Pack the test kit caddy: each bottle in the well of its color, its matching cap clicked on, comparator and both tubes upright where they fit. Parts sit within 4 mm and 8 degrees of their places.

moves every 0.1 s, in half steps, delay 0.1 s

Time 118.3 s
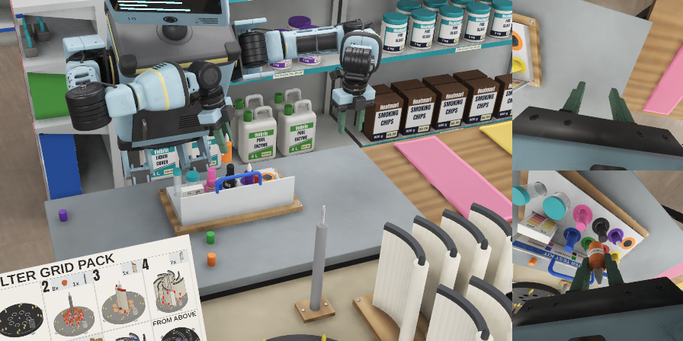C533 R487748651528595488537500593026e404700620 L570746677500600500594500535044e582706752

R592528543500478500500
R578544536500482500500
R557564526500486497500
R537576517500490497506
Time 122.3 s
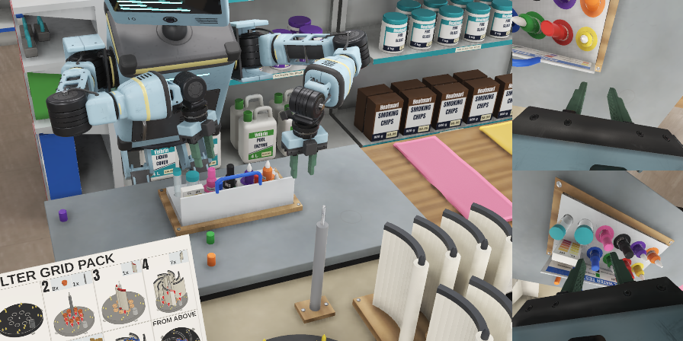C533 R467754642516598490556499583045e390703617 L532756632500600501594500535038e569695702

R396488456506526509500 L419526438e443506425
R396486456506526509500e396492512 L417528441e439512427
R398486454505528506500e396496519 L415528444e434512431
R398486454505528506500e397502525 L415528447
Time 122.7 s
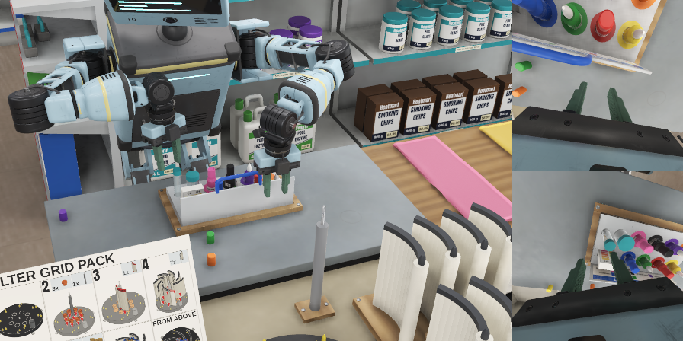C533 R441751631508599491573500568045e361702619 L511762617500600501594500535038e552697681

R396486456507528507500e398506530 L411530449
R396486456508526506500e404506538 L410528453
R396486456507526505500e407504544 L409526455
R398486457507528505500 L409528455
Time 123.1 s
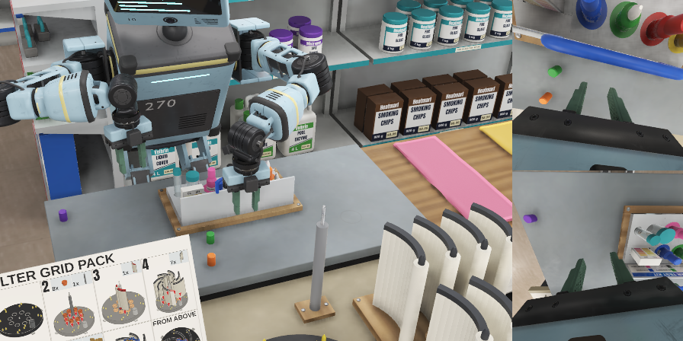C533 R418748622504600496586499552045e340703628 L492768606500600501594500535038e535702669

R403488460507526505500 L414528458
R413492463507524505500 L424528465
R443498474505516503500 L450520477
R470502486500508503500 L475512487
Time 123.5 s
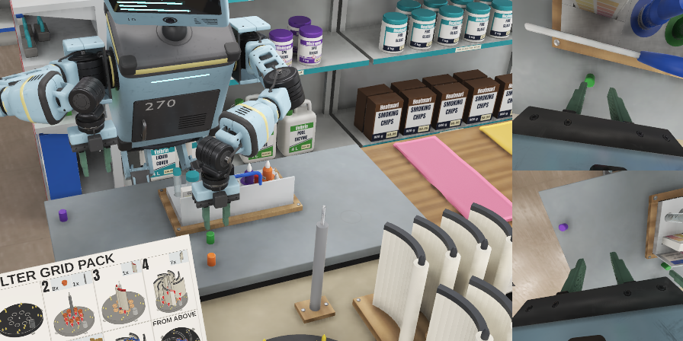C533 R401746615501600500593499537045e329705635 L476774600500600501594500535038e522707663

R491502496 L493506495
hold
hold
hold
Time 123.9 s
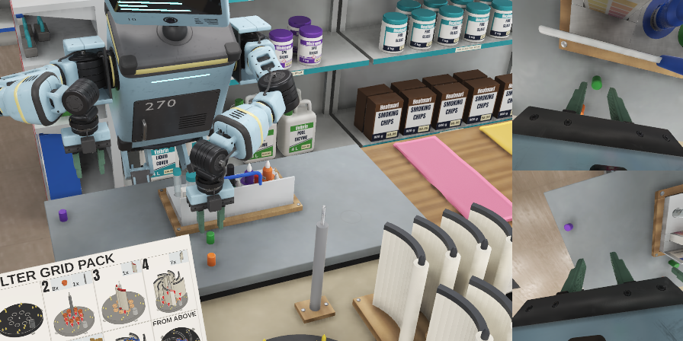C533 R399746614500600500594500535045e327706637 L474775599500600500594500535038e518709662

hold
R500500500 L500508500
L498518499
L498532499e494512498
L498540499500502500494e492516497
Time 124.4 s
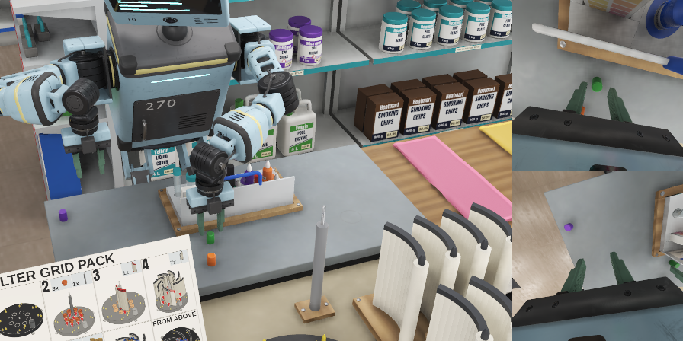C533 R399746614500600499594500535045e327706637 L474779598500600500594500535038e517710661

L500534500
L499522502500500500494
L499510502
L500504500500500500496
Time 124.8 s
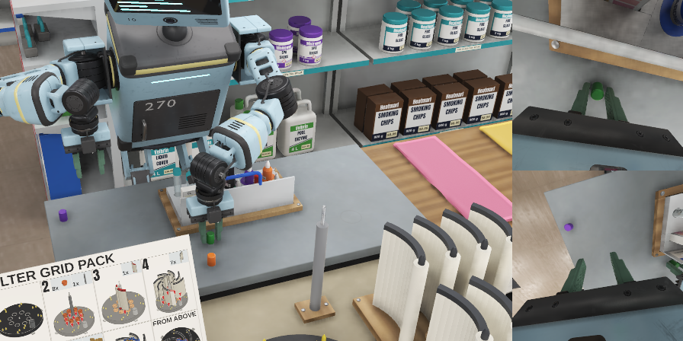C533 R399746614500600499594500535045e327706637 L474784599500600500594500535028e516713661

hold
L500500500500500500494
hold
L500500500500500500494
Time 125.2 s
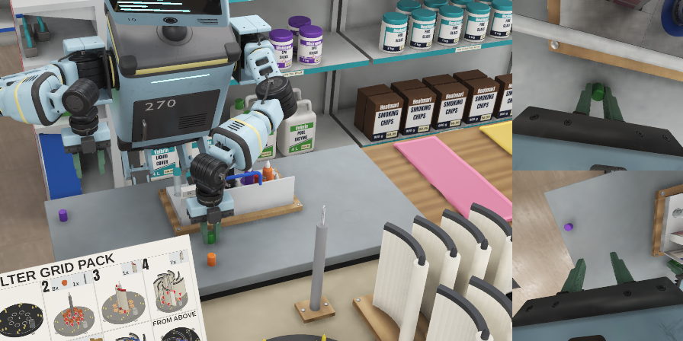C533 R399746614500600499594500535045e327706637 L474784599500600500594500535020e516713661

L500500500
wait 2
R497502500500500500494 L500490500
R494506501 L502476501
R486516502 L507452507
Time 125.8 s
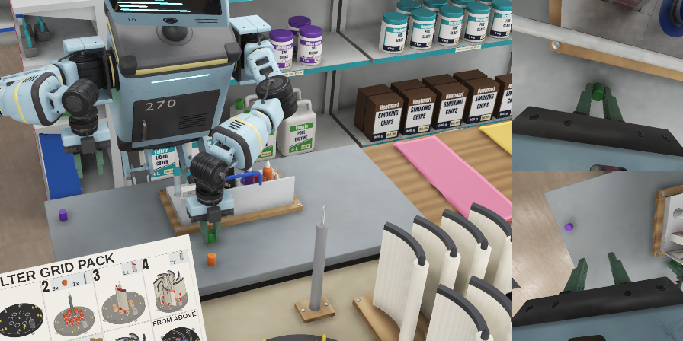C533 R398747614500600500594500535039e326706637 L474782599500600500594500535019e517712661

R479528505 L516430516
R470538508 L526414526e543440519
R461546509 L532410535e550438523
R457550509 L533408540e549440528
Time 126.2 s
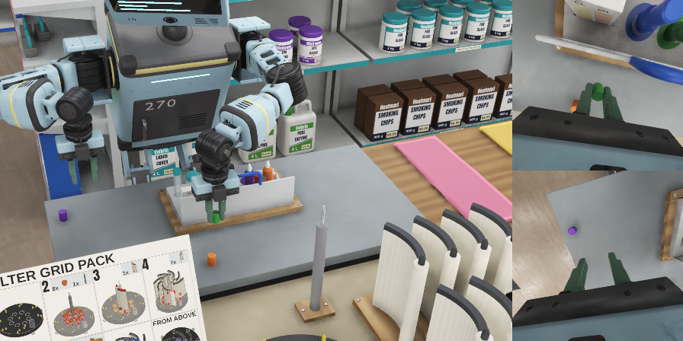C533 R392754615500600499594500535039e320709642 L479764604500600500594500535019e526700665

R459554510 L531410542e547446531
R459552510 L531414546e546448535
R459552510 L531426554e548454539
R460550508 L529450570e558464546
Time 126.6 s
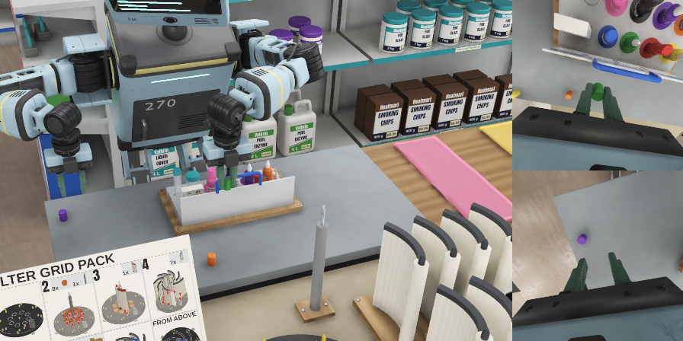C533 R383766618500600500594500535039e313713651 L486746614500600500594500535019e537689673

R463548508 L527478583e563476550
R470542508 L521512584e559494545
R479532505502500501500 L514538576e549508535
R487518501 L507560559e535520520
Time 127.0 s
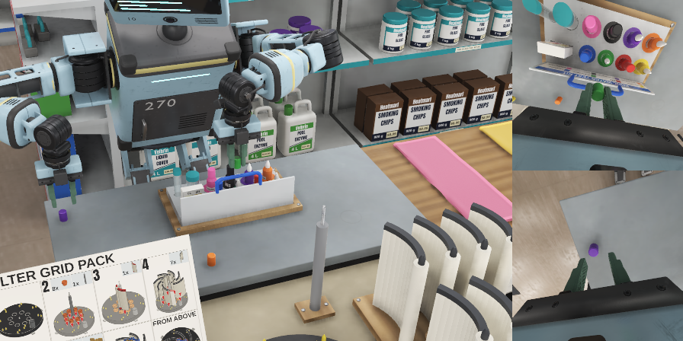C533 R376775620500600500594500535039e309715657 L491747632500600500594500535019e549687682

R494508498 L502566538e523524509
R498504499 L499552522
L500528510
L500510503
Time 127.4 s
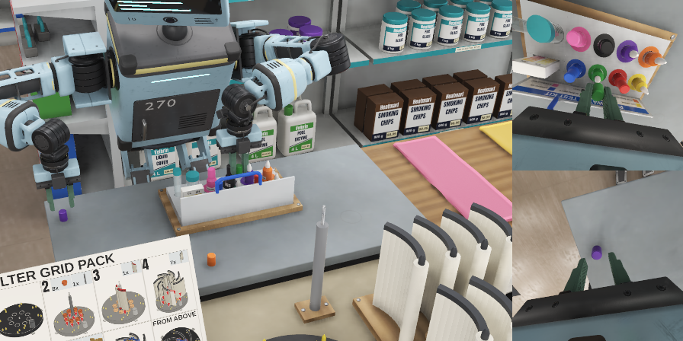C533 R375776619500600500594500535039e309715658 L492758638500600500594500535019e553691683

hold
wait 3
L498502499500500500490
R499502502 L498506499
R499504502 L498514499
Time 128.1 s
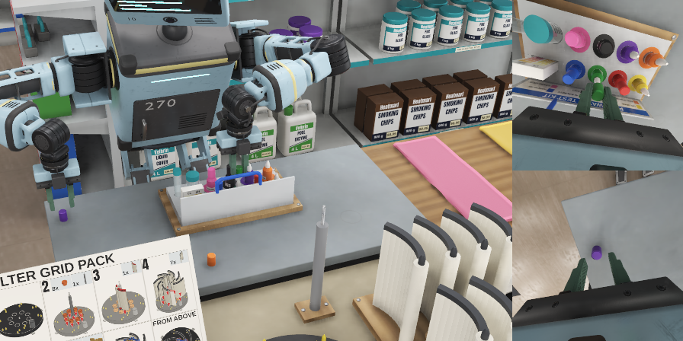C533 R375776619500600500594500535039e309715658 L492758638500600500594500535019e553691683

R500506500 L498524499
R500508500 L500530500
R499512502 L500530500
R497514500 L500528500
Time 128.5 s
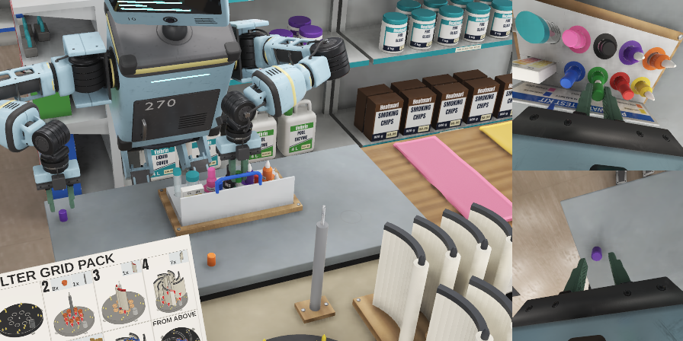C533 R375778620500600500594500535039e309716658 L491763637500600500594500535019e552694682

R497514500 L499526502
R500514500 L499524502
R500516500 L502526501
R500518497 L502532501e498508496
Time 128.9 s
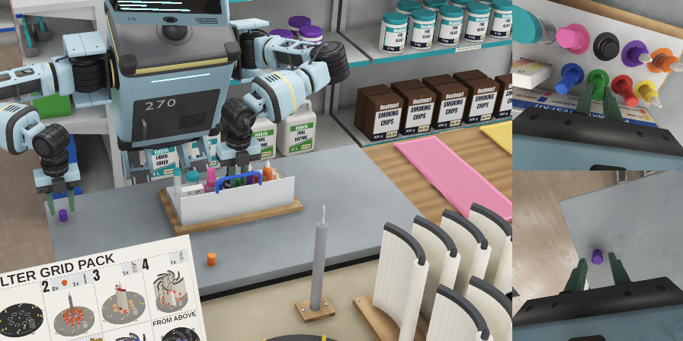C533 R375781620500600500594500535039e309716658 L491767637500600500594500535019e553696681

R500516497 L502536501
R501514498
R501512498 L502532501
R502510497 L502520501
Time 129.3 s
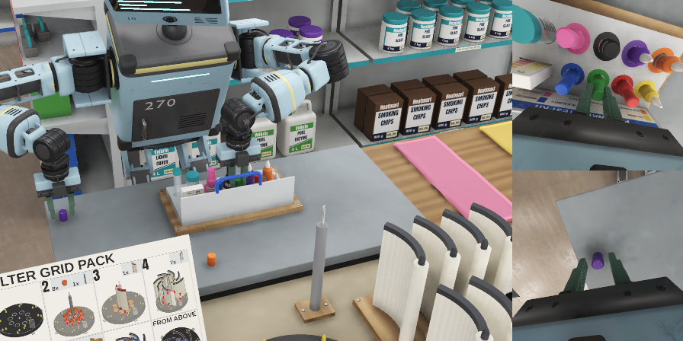C533 R375784620500600500594500535039e309717657 L491767637501600500594500535019e552695681

R502506497500500500486 L502506501502500501504
L502494501
R501500498 L500484500
R500500500 L499482502
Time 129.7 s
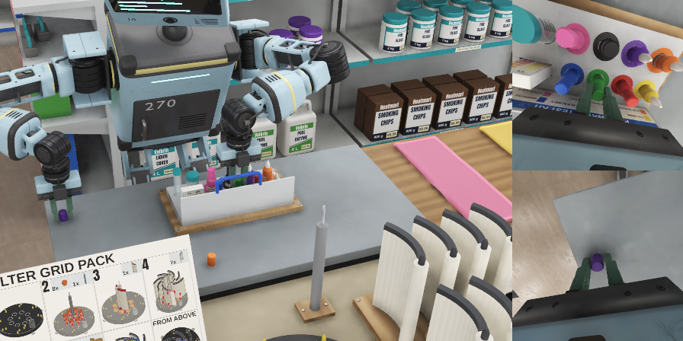C533 R375786620500600500594500535025e309717657 L491767637500600500594500535019e553695681

hold
hold
R500500500500500500475
hold
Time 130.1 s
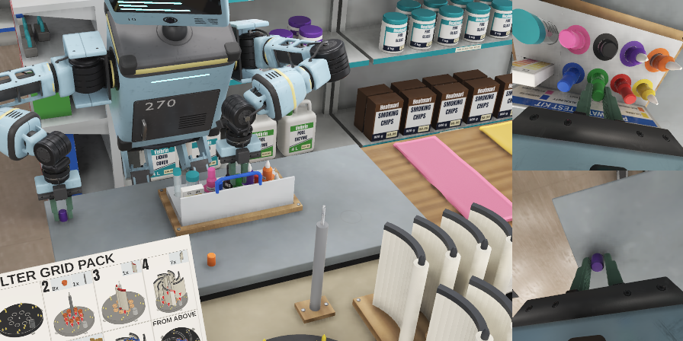C533 R375786620500600500594500535025e309717657 L491765638500600500594500535019e553694682

hold
hold
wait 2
R500490500500500500504 L500510500
R502478501 L501518498500500500511
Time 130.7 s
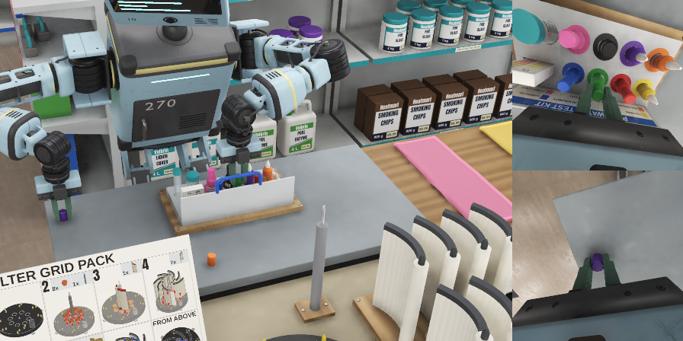C533 R375785620500600500594500535020e309717657 L491765637500600500594500535019e553695682

R515460506 L500514500
R533448512
R560450519 L500500500
R585458526e548486433
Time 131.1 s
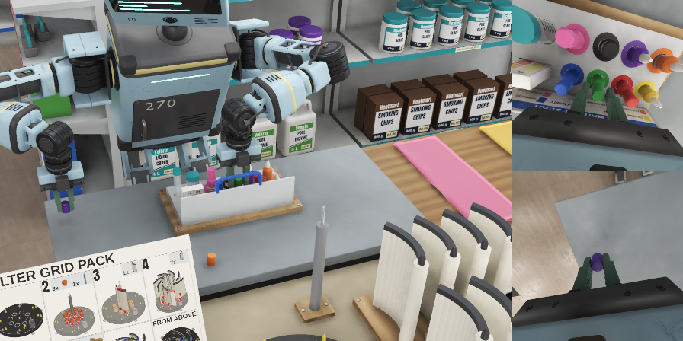C533 R380776621500600500594500535020e312716653 L491767637500600500594500535030e553696681

R597464530e559482424
R598466531e573482422 L500498500500500500514
R599468534e582486423 L500488500
R599466534e588482428 L502472501
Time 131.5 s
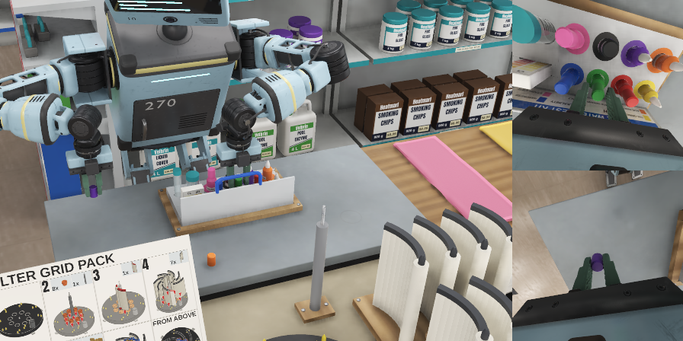C533 R401768628499600500594501535020e327712635 L491767637500600500594500535044e553695681

R600464532e598476435 L511448505
R600466532e605474442 L525434513
R600466532e606476451 L552446527
R598468531e607474461 L579470541
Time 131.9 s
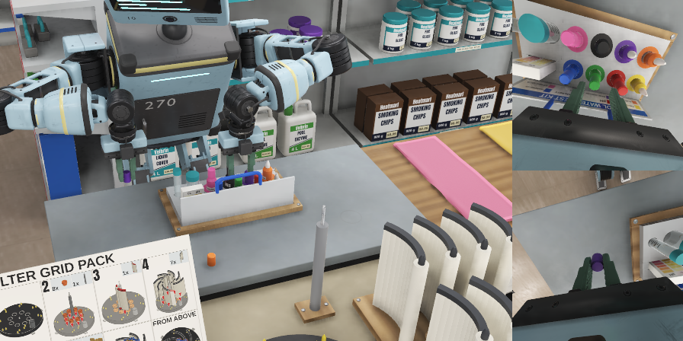C533 R420761634499600500594501535020e344708625 L494757639500600500594500535044e555690685

R603468532500500497500e610472470 L596480548
R602474533e613476480 L598486552
R602484533e615484486 L599488554
R602492533e614488495 L598488552
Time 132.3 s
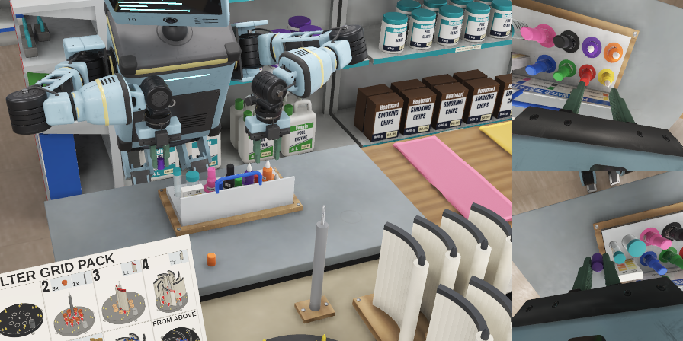C533 R442755640500600500594500535020e369702618 L513752648500600500594500535044e568691702

R604502533e614494502 L599490554
R604506533e611496510 L600488552
R603510534 L599490551
R603510534 L599488551
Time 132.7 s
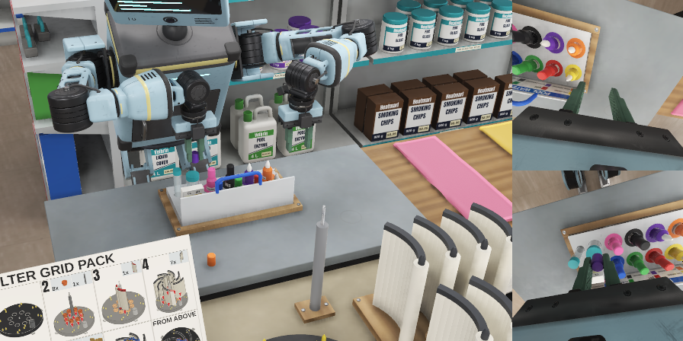C533 R468755648500600500594500535020e400700619 L538749661500600500594500535044e580697729

R603512534 L598488552
R602510533501500498500 L598488552
R592512529 L593490549
R579516524 L584494545
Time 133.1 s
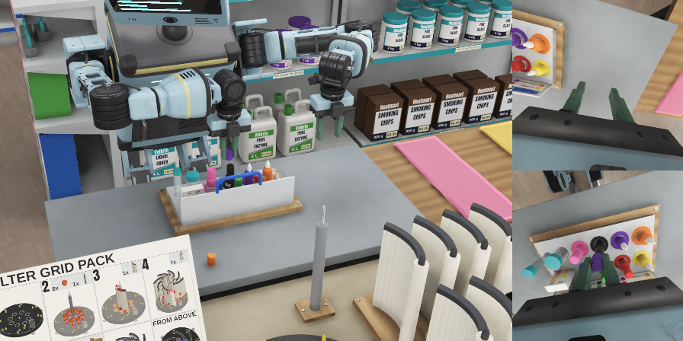C533 R490757655500600500594500535020e421703627 L559746672499600500594501535044e582704747

R548514515 L557500531
R521510505 L528502515
R506504499 L509502504
hold
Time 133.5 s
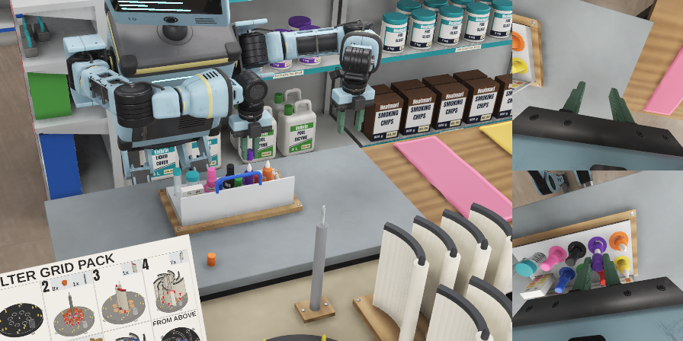C533 R500760658500600500594500535020e427704631 L570746678500600500594500535044e582707752

hold
L500500500
hold
hold
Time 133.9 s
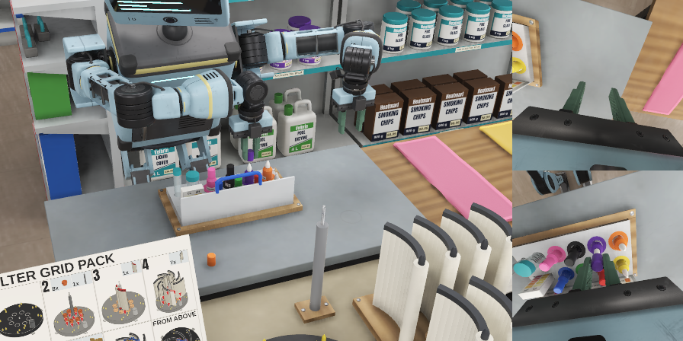C533 R500760658500600500594500535020e427704631 L570746678500600500594500535044e582707752

R498502499500500500490
R498506499
R498514499
R498524499
R500530500
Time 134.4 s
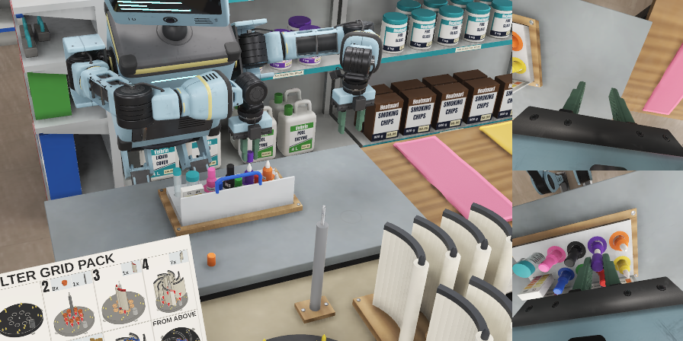C533 R499762658500600500594500535020e427706630 L570746678500600500594500535044e582707752

R501532498
R501528498
R500526500
R500524500
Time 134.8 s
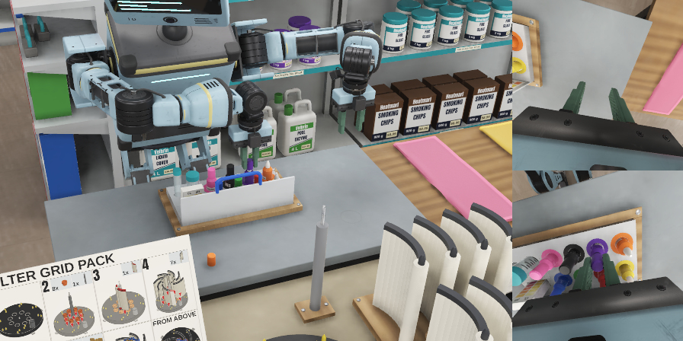C533 R499768658500600500594500535020e427708630 L570746677500600500594500535044e582707752

R500526500
R500532500
R500536500
R500536500
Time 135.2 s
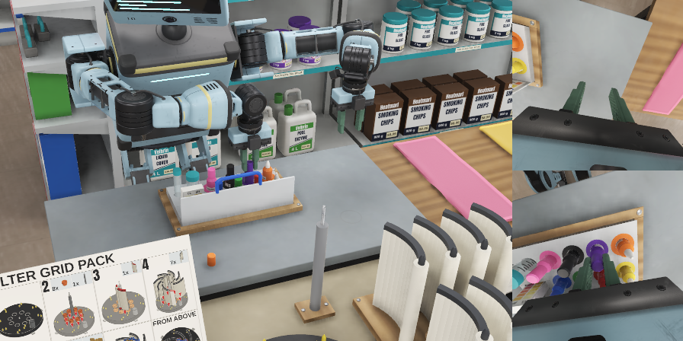C533 R499769658501600500594499535021e427709630 L569746678500600500594500535044e582707752

R500532500
R500518500
R500504500500500503504
R500492500
R500482500500500500500e497482500
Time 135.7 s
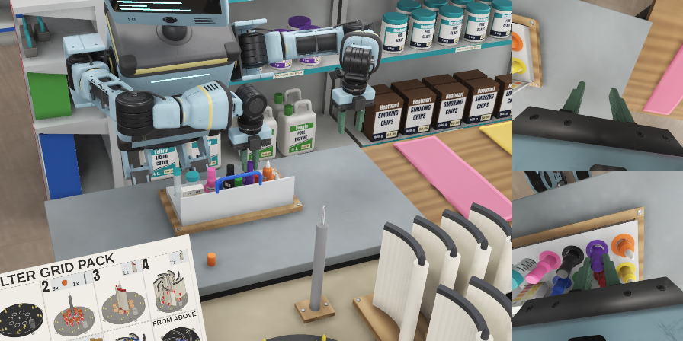C533 R499769658500600500594500535020e428709630 L570746677500600500594500535044e582707752

R499482502
hold
hold
hold
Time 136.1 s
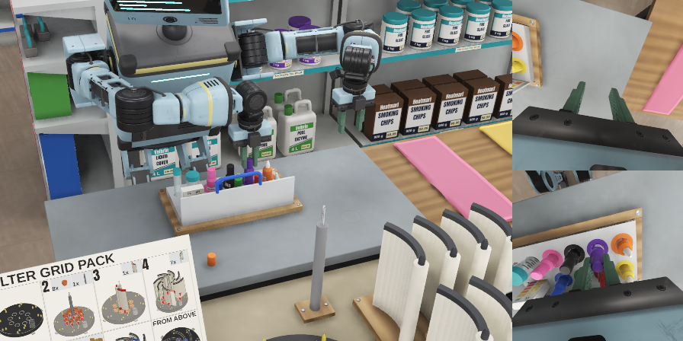C533 R499767658500600500594500535020e427707630 L570746677500600500594500535044e582707752

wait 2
R501510498
R501518498500500500511
R501514498
hold
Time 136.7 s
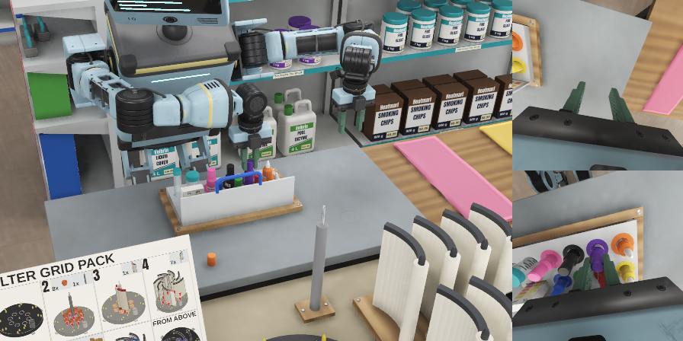C533 R499769658500600500594500535030e427708630 L570746677500600500594500535044e582707752

hold
L500500497500500500494
L494502491
L482504480498502499500e499484487
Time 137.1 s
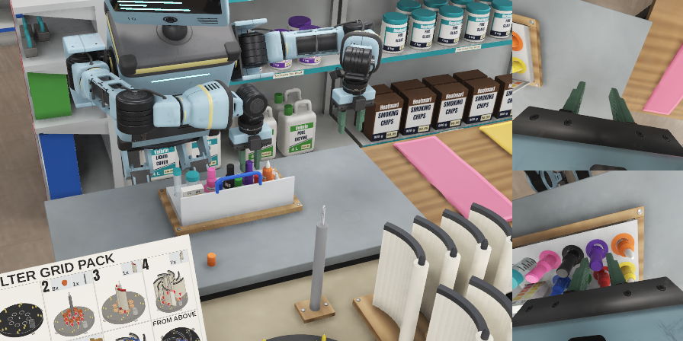C533 R499769657500600500594500535031e427708630 L570746677500600500594500535038e582706751

L463508459497504498500e501478464
R499498502500500500514 L445508439494504498500e500478441
R500490500 L433514425494506498500e498474427
R498476499 L430514423494506498500e492470418
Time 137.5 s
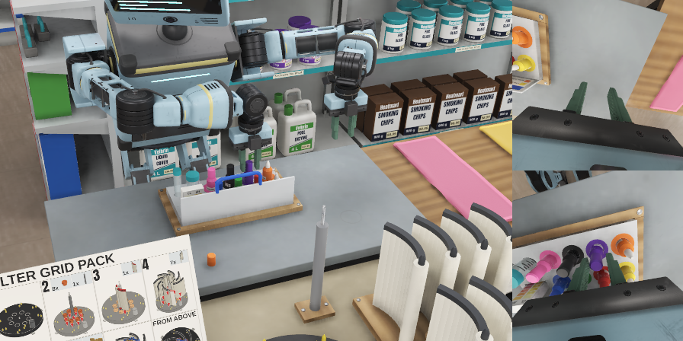C533 R499769658500600500594500535043e427708630 L560748667501600497595500532038e582701740

R491448496 L428514422492506497500
R479434492 L430514423491506499500
R452444478 L430514423493506500500
R425464464 L428514422493506500500e471480413
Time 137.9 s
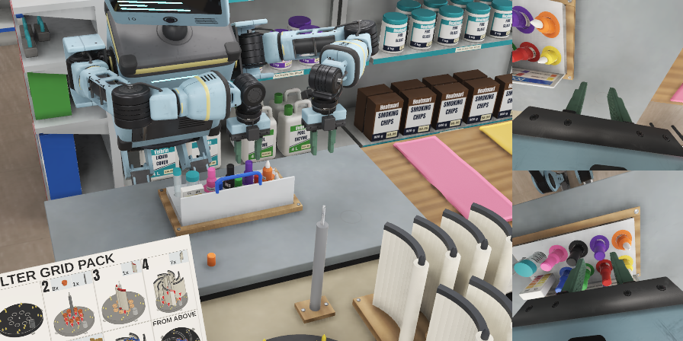C533 R496757656500600500594500535045e422702628 L545751650503600492596500528038e578696721

R408480457 L429514420491506499500
R399484455 L429512420492506497500
R399486455 L430514423494504498500
R400488454e394490476 L430516423493506500500
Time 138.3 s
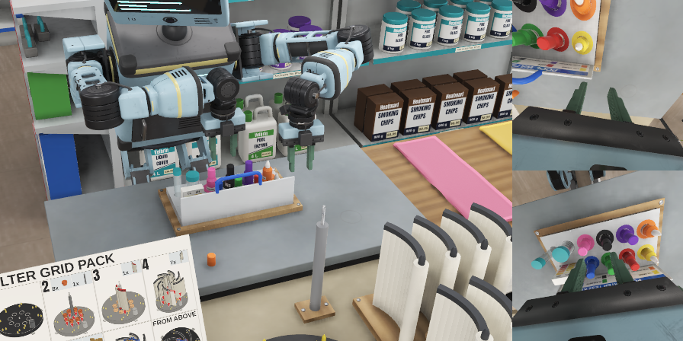C533 R476753647500600500594500535045e400700619 L529754633504599487597500524038e569694702

R400490454 L431520424491506499500
R398490454 L431522424491506499500e445504426
R398490454 L430524423493506500500e439510427
R398490454 L430524423493506500500e433514428
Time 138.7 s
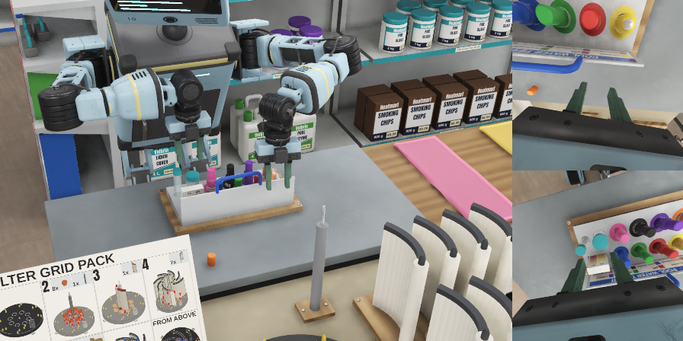C533 R454750638500600500594499535045e376700617 L514758617504598482598500520038e557696685

R399490455 L430526426492506497500e432518434
R401490456 L433524425491506499500e431520441
R399490455 L431526424493506500500e426522442
R398490454 L431524424493504500500
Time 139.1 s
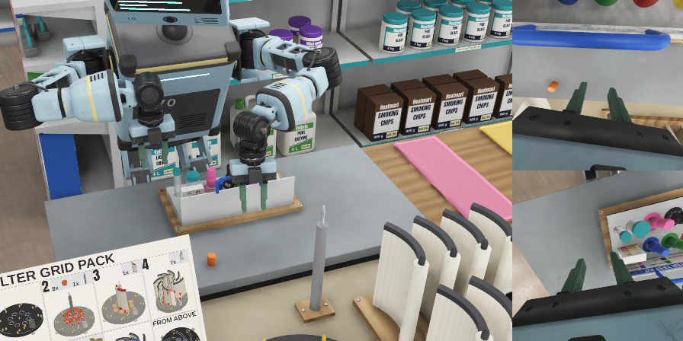C533 R431748628500600501594499535045e352702622 L498764600503597477599500515038e541700672

R399490452 L431524424491504499500
R399490455 L433528425491506499500
R407492458e425506547 L438530431494506498500
R418496464 L447532440494504498500
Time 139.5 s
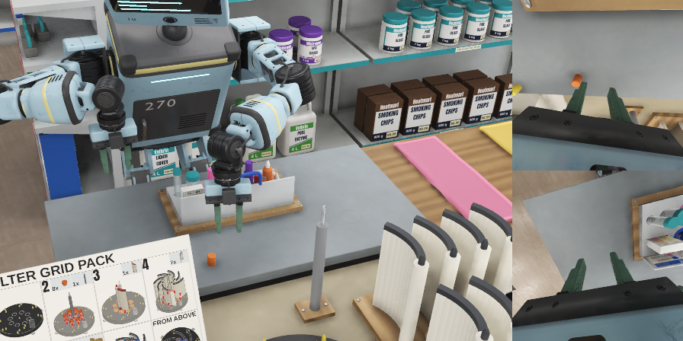C533 R409746618501600501594499535045e332705632 L483770584503596472599500511038e521708662

R444500475 L465526460
R472502487 L483518478497502500500
R492502494
L501502498
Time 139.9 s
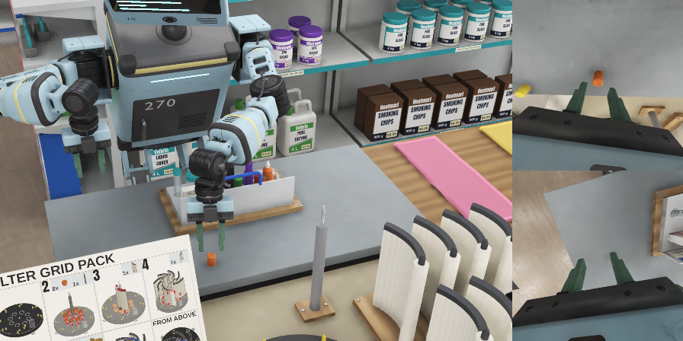C533 R399746614501600501594499535045e327706636 L476774577503595470600500510038e512712660

hold
hold
hold
R502500501
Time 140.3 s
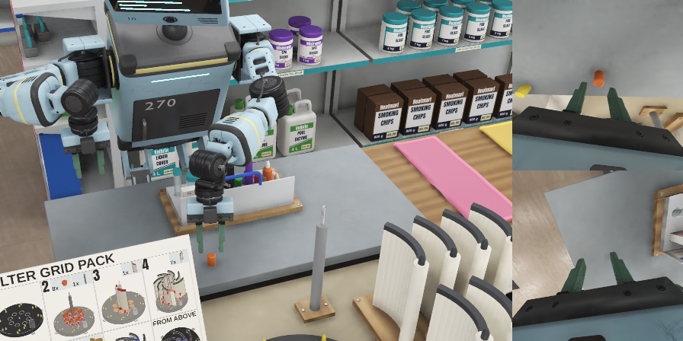C533 R399746613500600500594500535045e327706637 L476775577503595469600500509038e512713660

hold
hold
L501508498
L501518498
